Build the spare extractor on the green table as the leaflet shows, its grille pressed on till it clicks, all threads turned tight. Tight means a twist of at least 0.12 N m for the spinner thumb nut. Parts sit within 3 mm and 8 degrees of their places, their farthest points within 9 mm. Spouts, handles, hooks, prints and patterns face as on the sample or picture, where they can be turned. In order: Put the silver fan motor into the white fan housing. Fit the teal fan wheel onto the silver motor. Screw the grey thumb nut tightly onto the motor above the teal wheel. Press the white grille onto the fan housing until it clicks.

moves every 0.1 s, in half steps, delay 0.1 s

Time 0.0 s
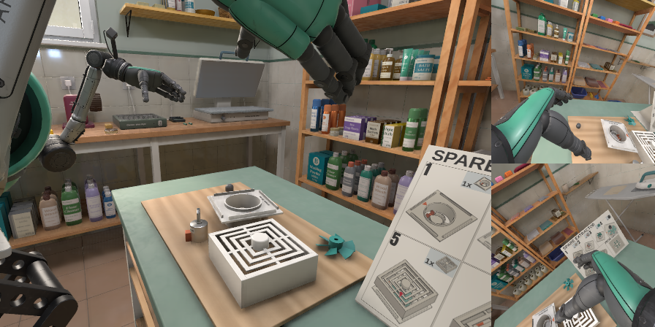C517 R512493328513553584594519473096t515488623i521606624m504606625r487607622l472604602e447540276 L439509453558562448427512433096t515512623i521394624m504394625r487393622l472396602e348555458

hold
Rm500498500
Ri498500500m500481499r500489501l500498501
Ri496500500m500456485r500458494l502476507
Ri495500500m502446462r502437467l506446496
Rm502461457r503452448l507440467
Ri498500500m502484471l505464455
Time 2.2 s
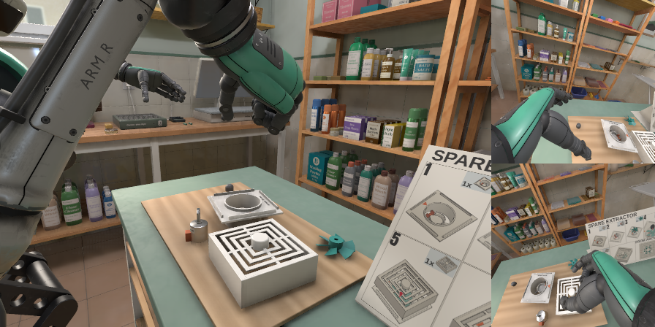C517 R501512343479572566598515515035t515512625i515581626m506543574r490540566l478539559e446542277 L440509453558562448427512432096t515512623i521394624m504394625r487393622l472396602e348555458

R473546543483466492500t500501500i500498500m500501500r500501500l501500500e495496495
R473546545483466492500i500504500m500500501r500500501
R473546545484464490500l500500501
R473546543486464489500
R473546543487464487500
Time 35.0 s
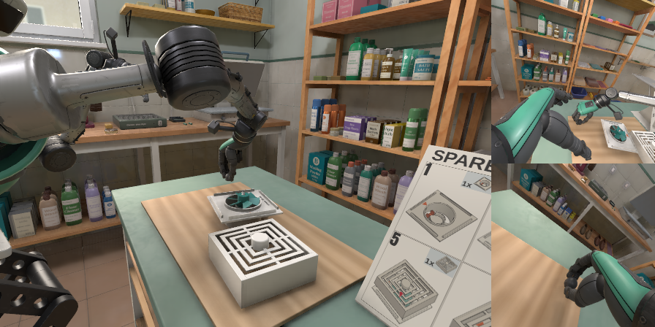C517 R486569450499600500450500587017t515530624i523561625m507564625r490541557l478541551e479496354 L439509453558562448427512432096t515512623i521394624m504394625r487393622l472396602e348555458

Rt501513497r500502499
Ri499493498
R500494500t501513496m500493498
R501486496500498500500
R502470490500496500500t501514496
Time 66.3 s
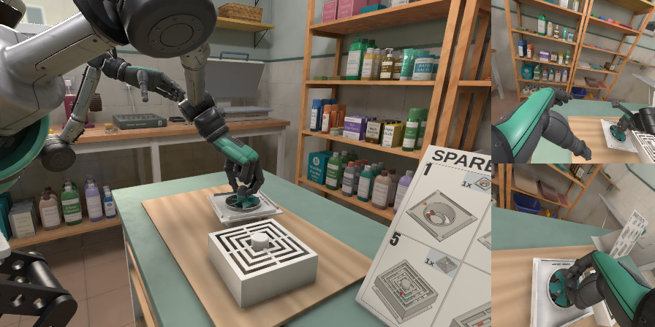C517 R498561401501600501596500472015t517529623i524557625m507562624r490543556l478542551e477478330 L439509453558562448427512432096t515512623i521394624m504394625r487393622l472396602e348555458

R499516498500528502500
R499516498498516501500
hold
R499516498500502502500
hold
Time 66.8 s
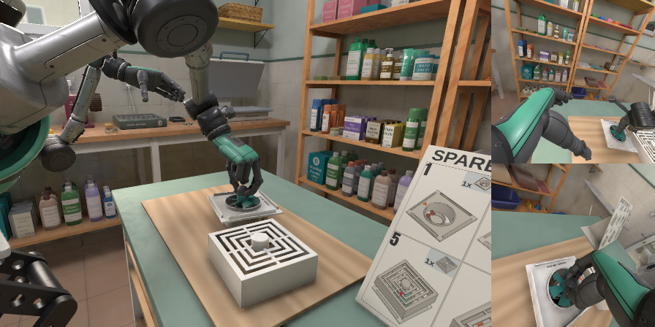C517 R498561401501600500589499454015t517529623i524557625m507561624r490543556l478542551e477478335 L439509453558562448427512432096t515512623i521394624m504394625r487393622l472396602e348555458

hold
R499516498498526501500
R499516498497554503500
R499516498499576504500
R499516498500582502500
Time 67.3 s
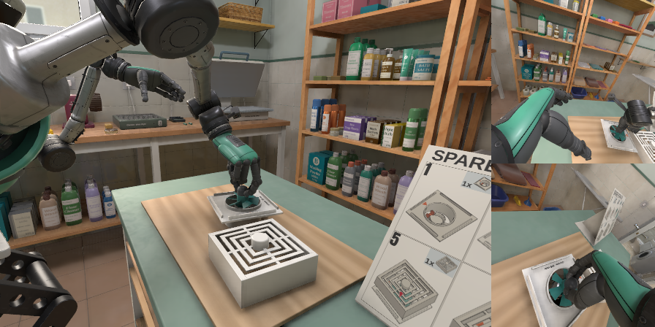C517 R498561401501600501579500439015t517529623i524558625m507561624r490543556l478542551e476478339 L439508453558562448427512432096t515512623i521394624m504394625r487393622l472396602e348555458

R497516497500574502500
R497516497500558502500
R499516498499534504500
Rt501523493m499490497
R498516500498502501500
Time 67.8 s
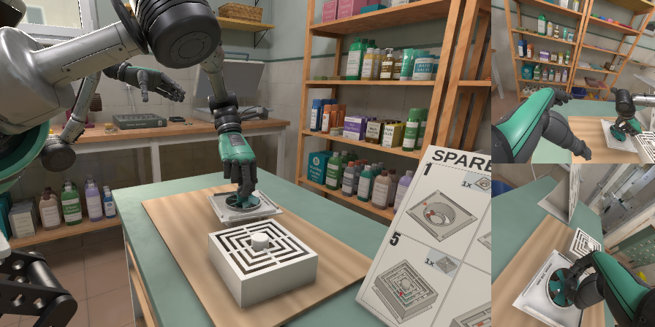C517 R498561400501600501536501407015t517529623i524557625m507561624r490543556l478542551e476480348 L439509453558562448427512432096t515512623i521394624m504394625r487393622l472396602e348555458

Re505514503
hold
Rt501523492i498489496m500490496
hold
hold
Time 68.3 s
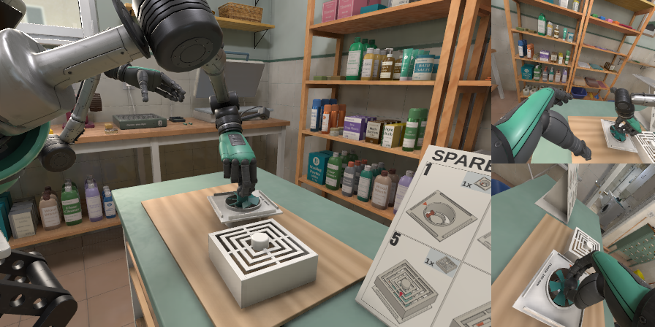C517 R498561400501600500535500406015t517529624i524557625m507561624r490543556l478542551e477481348 L439509453558562448427512432096t515512623i521394624m504394625r487393622l472396602e348555458

R498508500t500512497i498494498m499495498
R499500498t499500500i499500500m499500500
R499498498t500499500i500501500m500501500
R498496500500498500500t500499500i500501500m500501500
R498496500500480500500t500499500i500501500m500502500
R500498500500456500500t500498500i500502500m500502500
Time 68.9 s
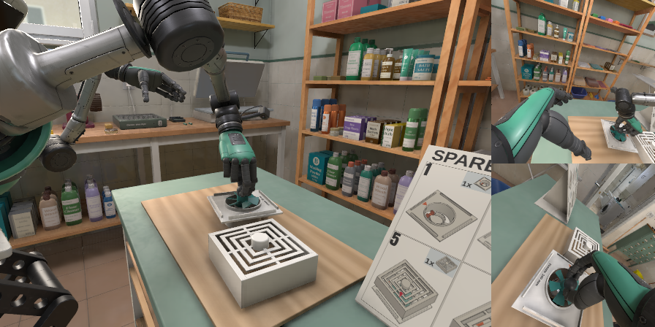C517 R498560400500600500535500406020t517527624i524560625m506563624r490543556l478542551e477481347 L440509454558562448427512432096t515512623i521394624m504394625r487393622l472396602e349555458

R500498500500426500500t499493500i500510500m500507501r500498504l501498503
R500498502500404500500m500506501r500499504l500499503
R500498502500392500500t499498500r500498507l501498506
R500500502500390498500t499501500l500499504
R498500501502392499500i499501500m500501500r500500503l500500503
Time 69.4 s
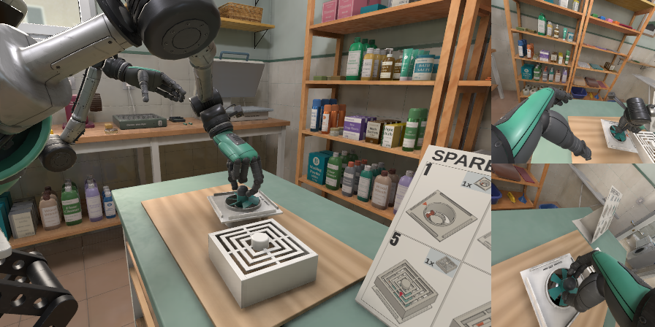C517 R498560401499600500585500448034t516521624i524570625m506570625r490541560l478540554e477478336 L439509453558562448427512433096t515512623i521394624m504394625r487393622l472396602e349555458

R498500501502392500500r500500502l500500502
R498500501500392500500i500501500r500500502
R498500500500392498500
R498500500500392498500r500500502l501500501
R498500500500394500500t500501500i500498500m500498500
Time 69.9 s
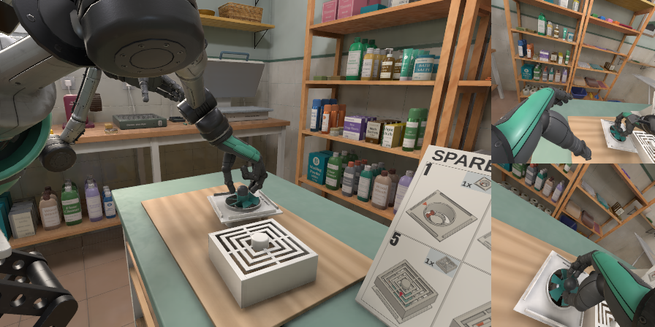C517 R497560401500600500592501540034t515522624i524571625m506571625r490541565l478540558e476486309 L439509453558562448427512433096t515512623i521394624m504394625r487393622l472396602e349555458

R500500500502402500500t500504500i500495500m500495500
R500500500502410500500
R502500499502414500500t499503500i500495500m500495500
R500500498500414500500t499503500i500495500m500495500
R500500498500416500500i500495500m500495500
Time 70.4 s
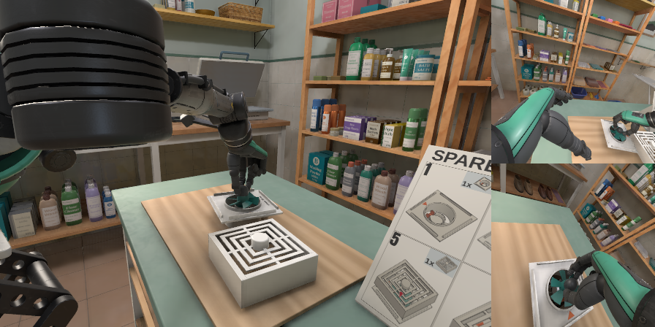C517 R497560401500600500530500595025t516526624i524566625m506566625r490541566l479540559e473499296 L439509453558562448427512432096t515512623i521394624m504394625r487393622l472396602e348555458

R500500498500424498500t500499500i500495500m500495500
R500500498500436500500i500495500m500501500
R500500500500460500500i500495500
R500500500500482500500t498502500i500499500m500498499
Rt499511498i499496498m500493498r500500498l500500499
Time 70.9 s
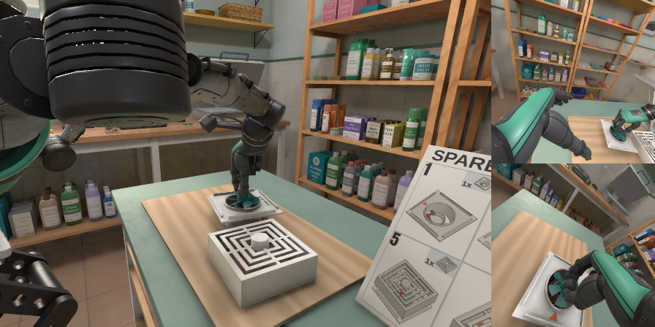C517 R497560401500600500473500596021t517525624i524558626m506563626r490541566l479540559e476496302 L439509453558562448427512432096t515512623i521394624m504394625r487393622l472396602e348555458

Rt500514497i499495498m500492498r500500497l500500497
R500500500500506500500i499496498m500493497r500500497l501500497
R500500500500512500500t500514496i499495498m499491496r500500497
R500504500500522500500t500517495i498494498m499490496r500500497l501501498
R500510500500532500500r500500497l500500498
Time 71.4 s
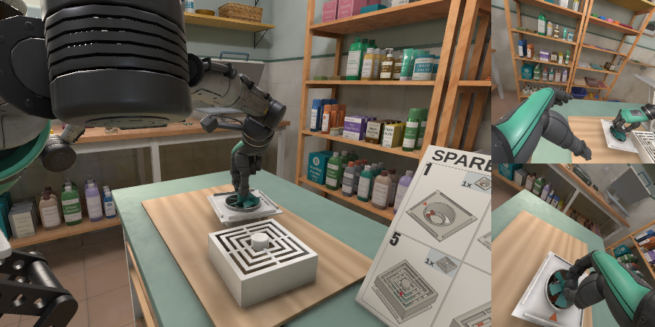C517 R497560401500600500474500597016t516527624i524556624m506562625r490541563l479540556e476496302 L439509453558562448427512432096t515512623i521394624m504394625r487393622l472396602e348555458

R500512500500542502500t501517495m500489496r500500497l500500498
R502514500500546502500t501519494i499493497m500488495r500501497l500500498e492514480
R504514499498556501500t501522493i499492497m500487494l500501498e492516480
R504514499498566501500t502523492i499492497m499486494r500501498l500501498
R504514499500564500500r500501498
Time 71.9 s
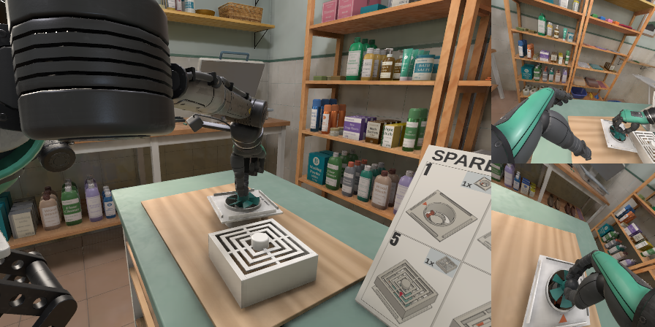C517 R497560401500600500511500599015t515528624i523555624m506561625r490541558l478540553e474499297 L439508453558562448427512433096t515512623i521394624m504394625r487393622l472396602e348555458

R502514499500554500500l500501499
R504514499500534500500
R505514497t505522493m500486494r500501499
R503514497498504501500
R503514497498502501500
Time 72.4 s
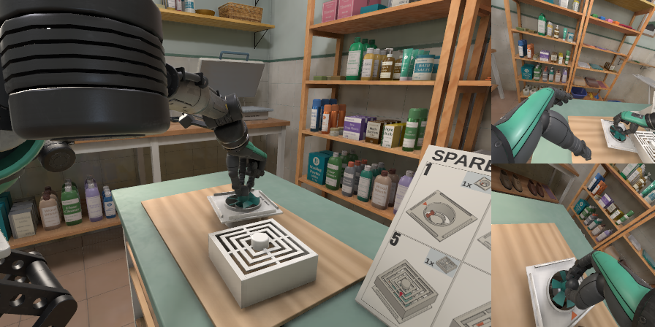C517 R497561402501600501546499589014t513529623i524554624m505561625r490542556l478542551e474498297 L439509453558562448427512432096t515512623i521394624m504394625r487393622l472396602e348555458

hold
Rt506523492i498495498
R503514497498512501500
R505514497498524501500
R505514495498534501500
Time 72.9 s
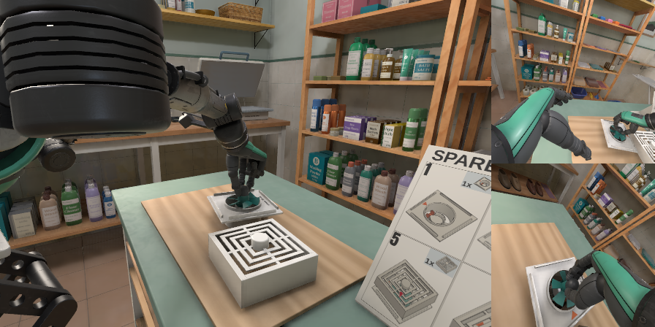C517 R497561402500600501549499587014t513529623i523554624m506561625r490543556l478542551e474497297 L439509453558562448427512432096t515512623i521394624m504394625r487393622l472396602e348555458

R503516495500540502500t507523493
R503516495500538502500
R503516495498532501500
R503516495498520501500t509523492m500485493
hold
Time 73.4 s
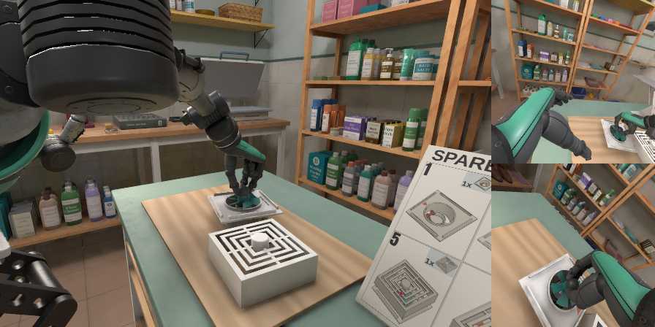C517 R497561402501600501571499570014t512529623i523554624m506562625r490543556l478542551e475493301 L439509453558562448427512432096t515512623i521394624m504394625r487393622l472396602e348555458

hold
R503514495498516501500t512523492m498484493
R503516495498528501500
R503516495498538501500
R504516493497542503500
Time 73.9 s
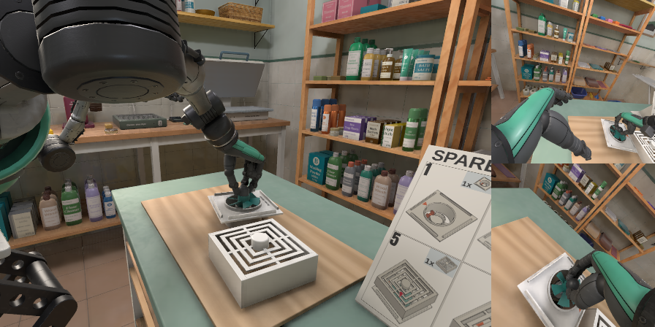C517 R497561402501600501579498561013t511530623i523554624m507563625r490543556l478542551e475490303 L439509453558562448427512432096t515512623i521394624m504394625r487393622l472396602e348555458

R504516493497538503500t515522492m498482493
R501516494500530502500
R501516494498518501500
Rt515523492m499484494
hold
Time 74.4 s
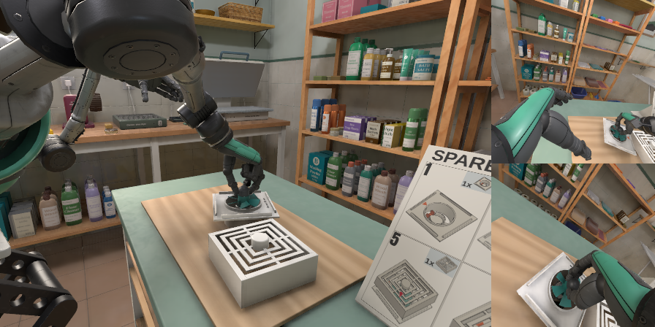C517 R497561402501600501592498539013t511530623i523553623m506563625r490543556l478542551e476485310 L439509453558562448427512432096t515512623i521394624m504394625r487393622l472396602e348555458

hold
R501508494t508512497i500498499m499492497
R501502494t499500500i500499500m500499500
R501502496500504502500t500499500i500501500m500501500
Rt499499500i500501500m500502500
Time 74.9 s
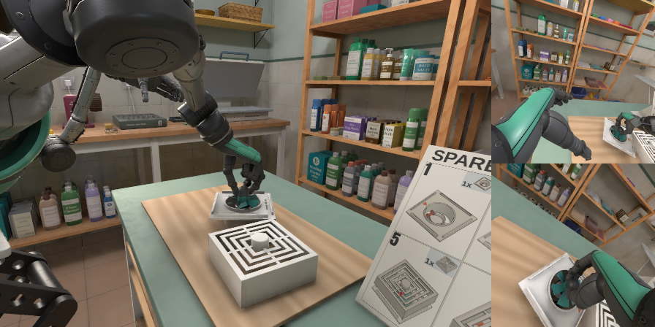C517 R498561402501600500592499539015t512529623i523554624m506563625r490543556l478542551e476485310 L439509453558562448427512432096t515512623i521394624m504394625r487393622l472396602e348555458

R499502498t500499500i500502500m500502500
Rt500498500i500503500m500502500
R500496498t502492500i500516501m500509500r500499502l501498502
R500492498t503494500i500520501m500510500r500498506l500499503
R500484498t503496501i500517501m500506501r500500505l501498506
